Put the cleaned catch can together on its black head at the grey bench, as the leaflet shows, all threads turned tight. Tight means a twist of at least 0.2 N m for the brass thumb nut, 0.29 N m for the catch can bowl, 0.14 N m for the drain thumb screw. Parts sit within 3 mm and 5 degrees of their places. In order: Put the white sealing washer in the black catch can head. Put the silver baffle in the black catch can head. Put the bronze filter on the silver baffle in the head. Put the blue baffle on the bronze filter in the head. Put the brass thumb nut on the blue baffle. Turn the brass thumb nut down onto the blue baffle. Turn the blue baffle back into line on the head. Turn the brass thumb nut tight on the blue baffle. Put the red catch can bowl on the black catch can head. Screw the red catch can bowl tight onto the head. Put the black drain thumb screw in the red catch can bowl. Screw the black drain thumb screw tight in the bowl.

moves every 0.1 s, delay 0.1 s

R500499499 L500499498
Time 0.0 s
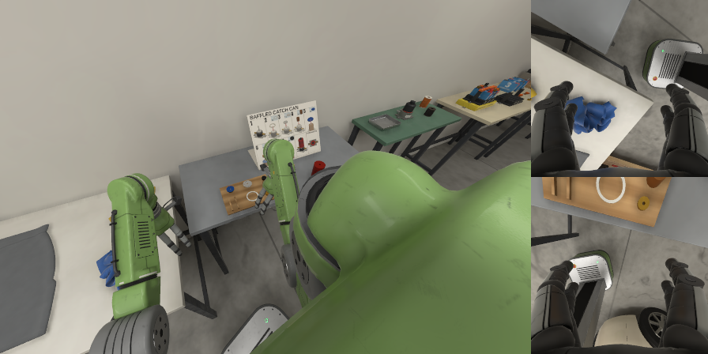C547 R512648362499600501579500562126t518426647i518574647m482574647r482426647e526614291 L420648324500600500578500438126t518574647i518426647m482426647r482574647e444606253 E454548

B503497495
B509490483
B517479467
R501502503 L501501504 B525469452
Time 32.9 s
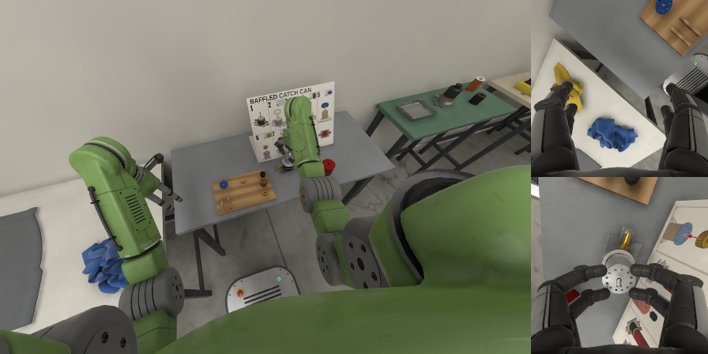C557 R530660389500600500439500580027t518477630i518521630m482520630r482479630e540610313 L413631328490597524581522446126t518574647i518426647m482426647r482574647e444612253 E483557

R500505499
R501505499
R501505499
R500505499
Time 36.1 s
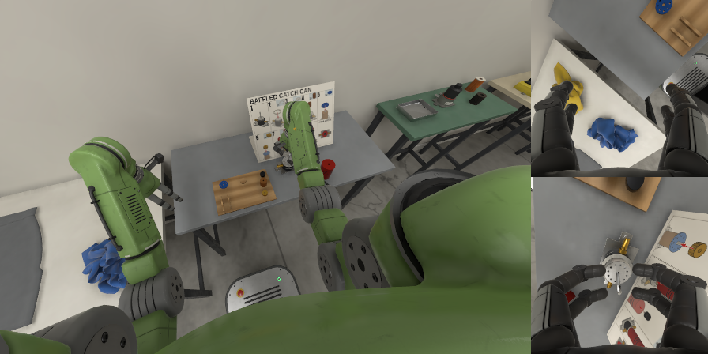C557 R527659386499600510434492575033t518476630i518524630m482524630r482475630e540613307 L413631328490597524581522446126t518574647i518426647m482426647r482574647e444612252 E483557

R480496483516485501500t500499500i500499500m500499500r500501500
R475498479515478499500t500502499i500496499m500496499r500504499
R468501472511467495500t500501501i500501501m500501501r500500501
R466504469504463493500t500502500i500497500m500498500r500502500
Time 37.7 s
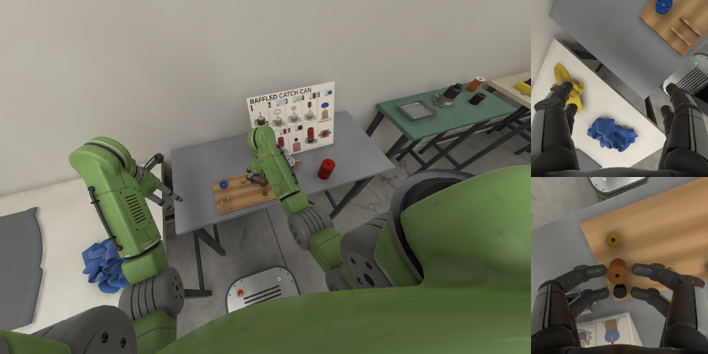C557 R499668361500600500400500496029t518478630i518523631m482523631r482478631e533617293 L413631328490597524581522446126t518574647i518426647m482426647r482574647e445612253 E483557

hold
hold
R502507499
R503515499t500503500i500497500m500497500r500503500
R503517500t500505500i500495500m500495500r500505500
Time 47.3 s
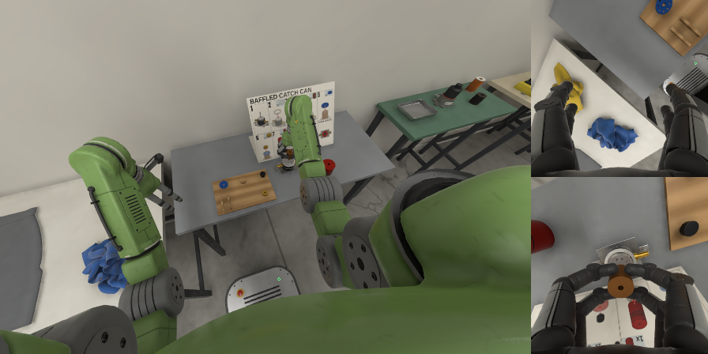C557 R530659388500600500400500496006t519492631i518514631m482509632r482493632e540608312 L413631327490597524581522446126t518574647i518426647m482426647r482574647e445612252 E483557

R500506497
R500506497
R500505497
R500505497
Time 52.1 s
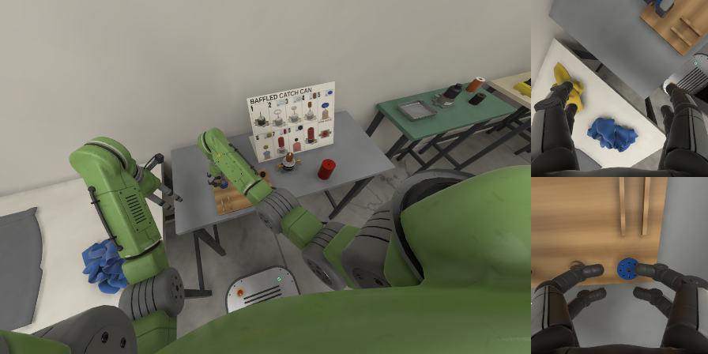C557 R458671360500600501404500471037t519474631i518526631m482527630r482473630e512613302 L413632328490597524581522446126t518574647i518426647m482426647r482574647e445612252 E483557

R494506497
R499503499
R500500499
hold
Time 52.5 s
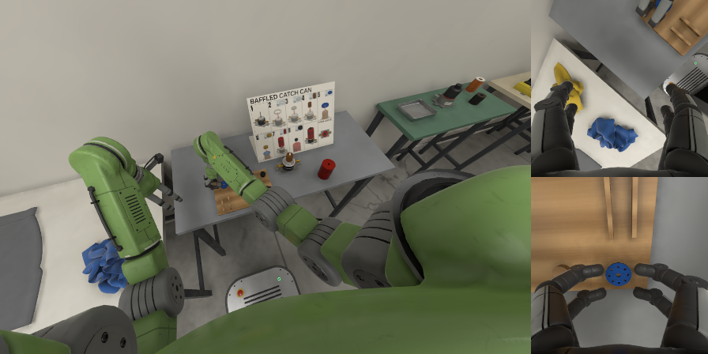C557 R455673359500600500404500471037t519474631i518526631m482527630r482473630e509612304 L413631328490597524581522446126t518574647i518426647m482426647r482574647e445612253 E483557

hold
hold
hold
R502499500
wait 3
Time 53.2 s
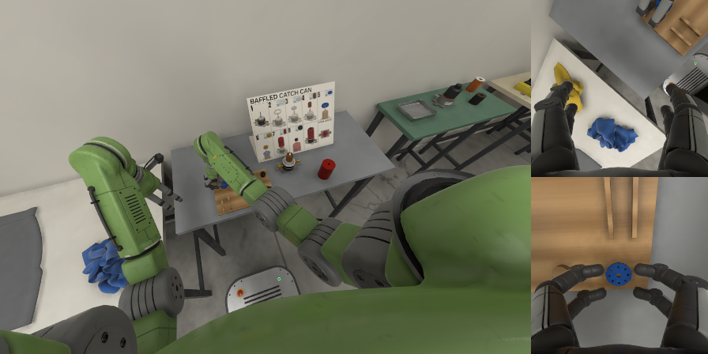C557 R455673359500600500404500471037t519474631i518526631m482527630r482473630e509612303 L413631328490597524581522446126t518574647i518426647m482426647r482574647e445612253 E483557

R502504500
R502508501
R502508501
R502506500
hold
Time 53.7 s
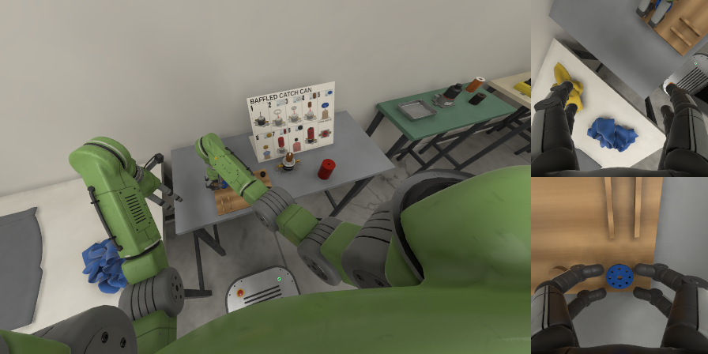C557 R455676360500600500404500471037t519474631i518526631m482527630r482473630e509613304 L413631328490597524581522446126t518574647i518426647m482426647r482574647e445612253 E483557

hold
hold
Rt500503500i500497500m500497500r500502500
Rt500503499i500497499m500497499
R500500499t500505498i500494498m500494498r500506498
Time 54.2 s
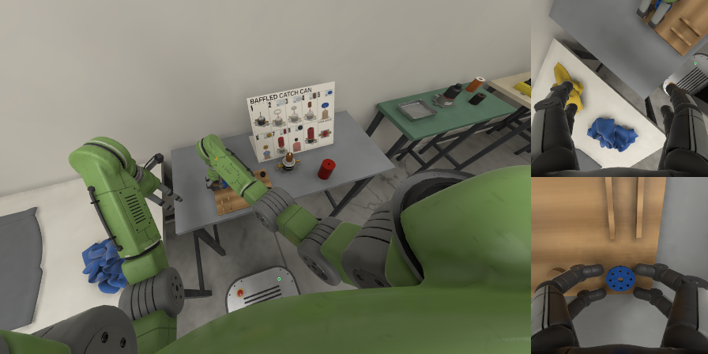C557 R455677360500600500404500471036t519474631i518526630m482526630r482473630e509613304 L413631328490597524581522446126t518574647i518426647m482426647r482574647e445612253 E483557

Rt500499500i500499500m500499500r500500501
R501500499t500501500i500497499m500497499r500503499
Rt500499501i500499501m500499501r500501501
Rt500506501i500496501m500496501r500504501
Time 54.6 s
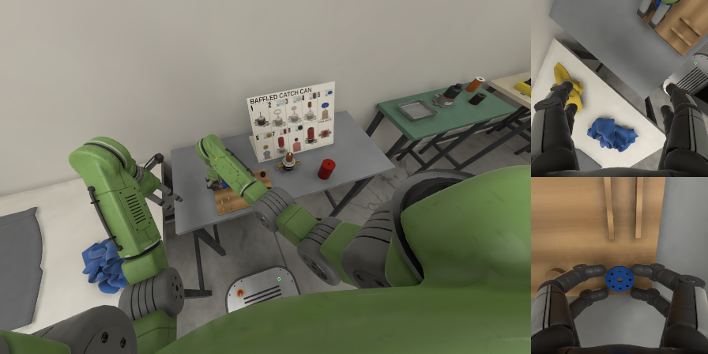C557 R455677359500600500404500471030t519476630i518522629m482522629r482477630e509613304 L413631328490597524581522446126t518574647i518426647m482426647r482574647e445612253 E483557

Rt500504501r500504501
Rt500505500i500496500m500496500r500505500
Rt500503500i500495500m500495500r500505500
Rt500503500r500505500
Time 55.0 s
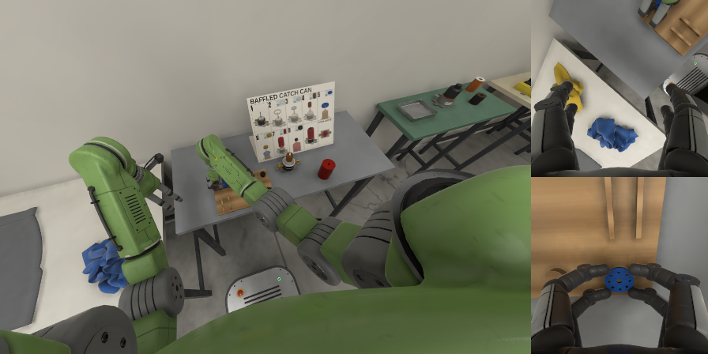C557 R455677359500600500404500471021t519481631i518518630m482519630r482481631e509613304 L413631328490597524581522446126t518574647i518426647m482426647r482574647e445612253 E483557

Rt500498500i500499500m500499500r500501500
R501500499500500499500t500500498i500497498m500497498r500504498
Rt500501498i500495497m500496497r500505497
R501500500500500500500
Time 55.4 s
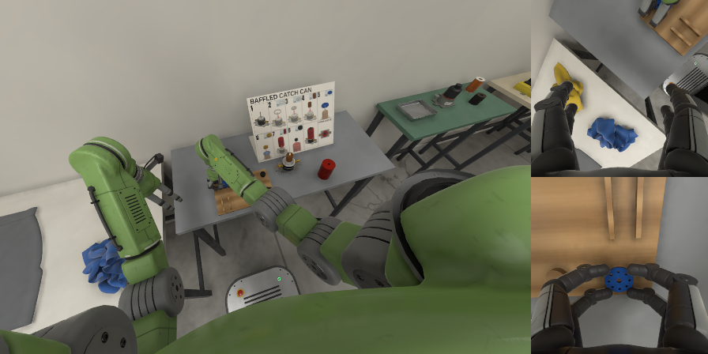C557 R455677360500600500404500471020t519481630i518517630m482517630r482482631e509613304 L413631328490597524581522446126t518574647i518426647m482426647r482574647e445612253 E483557

hold
Rm500497499r500503499
hold
R502498499
R504491500
R508483502501500501500
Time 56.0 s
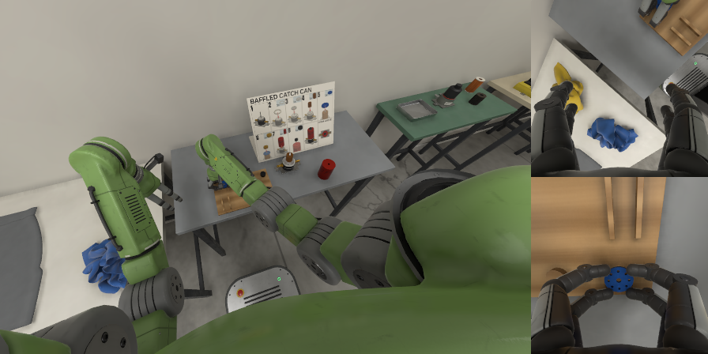C557 R455677360500600500404500471019t519482630i518516630m482516630r482483630e509613304 L413631328490597524581522446126t518574647i518426647m482426647r482574647e445612253 E483557

R518475505504500503500
R527470507507500506500
R534470509510500508500
R538471511513500509500
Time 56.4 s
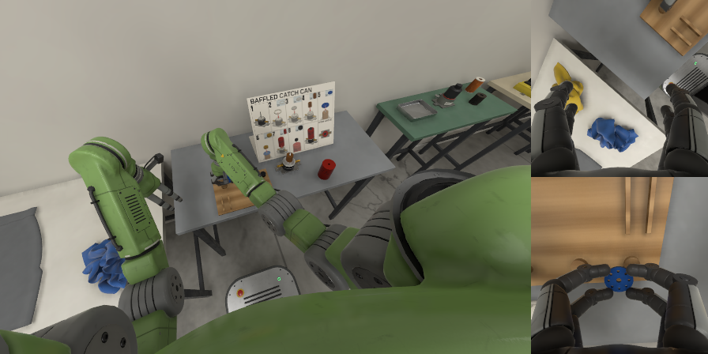C557 R462668362495600506404497471019t519482630i518516630m482516630r482483630e516615300 L413632328490597524581522446126t518574647i518426647m482426647r482574647e445612252 E483557

R541473513515500508500i500497499
R544474515514500506500
R548476517511501503500
R551478519507501499500
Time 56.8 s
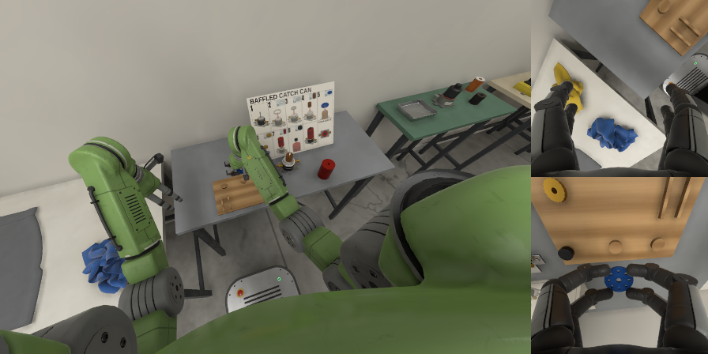C557 R478656368483595525405492469019t519482630i518516630m482516630r482483630e529621291 L413631328490597524581522446126t518574647i518426647m482426647r482574647e444612253 E483557

R553482520502501495500
R554485521497501493500
R552489521491501492500
R549493519487500492500
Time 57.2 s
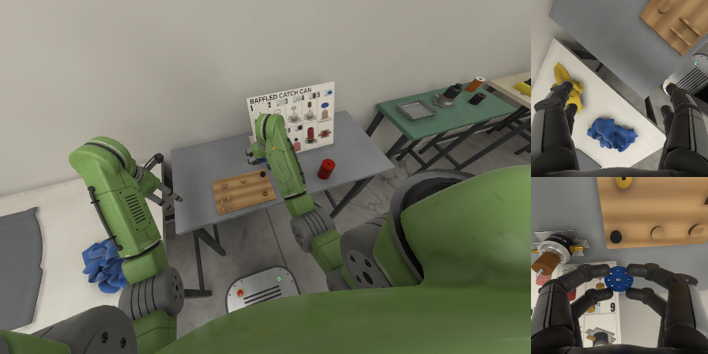C557 R500648377488595529405497470019t519482630i518516630m482516630r482483630e535618293 L413631328490597524581522446126t518574647i518426647m482426647r482574647e444612253 E483557

R547498518485500493500
R544502517485500494500
R538508515487500495500e507476530 Le500501501
R530513511491501497500e507486523
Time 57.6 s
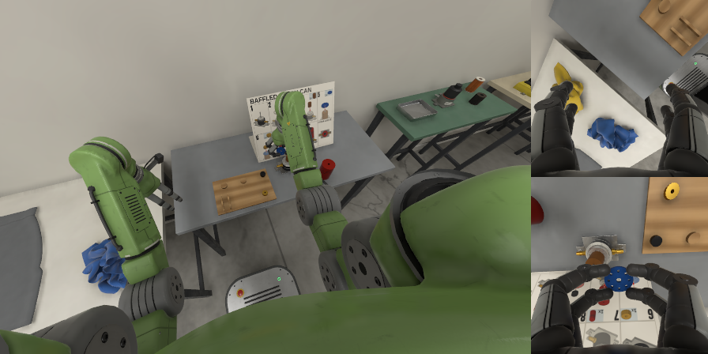C557 R521647385497600509405500470019t519482630i518517630m482516630r482483630e538608307 L413631328490597524581522446126t518574647i518426647m482426647r482574647e445612253 E483557

R519515506e505498513
R509512502499500499500e502503504
R503506500
R500502499
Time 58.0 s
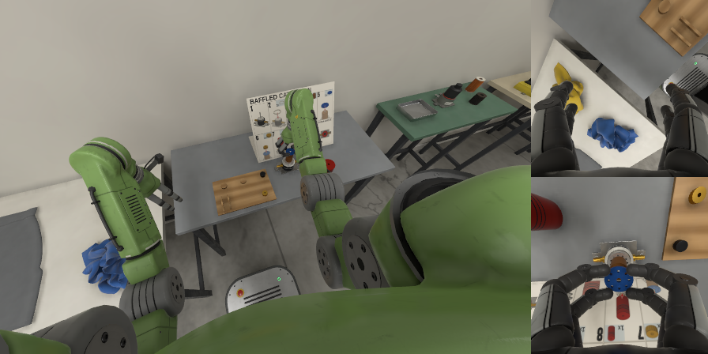C557 R530654388500600500404500471019t519482630i518517630m482516630r482483630e540605312 L413632328490597524581522446126t518574647i518426647m482426647r482574647e444612252 E483557

hold
hold
R500500499
hold
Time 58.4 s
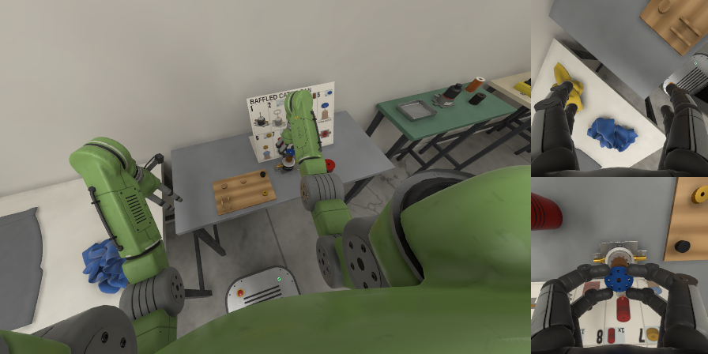C557 R530654388500600500404500471019t519482630i518517630m482516630r482483630e540605313 L413632328490597524581522446126t518574647i518426647m482426647r482574647e444612253 E483557

hold
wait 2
R499499498
hold
hold
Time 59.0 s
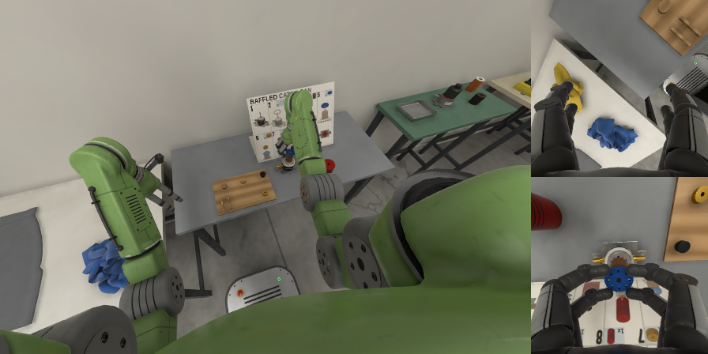C557 R530654388500600500404500471019t519482630i518517630m482516630r482483630e540605312 L413632328490597524581522446126t518574647i518426647m482426647r482574647e444612253 E483557

hold
R500500499
R500502499
R500504499
R501504499
R501503499
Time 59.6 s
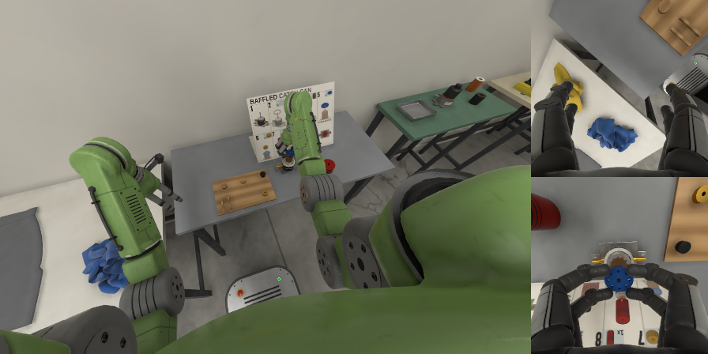C557 R529656388500600500404500470019t519482630i518517630m482516630r482483630e540606312 L413632328490597524581522446126t518574647i518426647m482426647r482574647e444612253 E483557

R500505499
R500499499
Rt500502499r500502501
hold
